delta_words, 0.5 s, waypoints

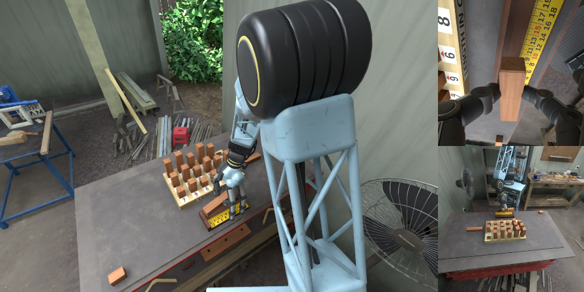R 12 699 482, -25 95 -17, 65 3 -76, 25, tips 0 -25 175, 30 94 176, 0 23 177, -30 94 177. Base. Camera 822, 0 65 76, 100 0 0

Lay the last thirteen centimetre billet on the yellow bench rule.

R right 12 down 59 away 8 tipnear 3 cw 9 close 14t500528487i500501500m500458477r500500500 B500500500
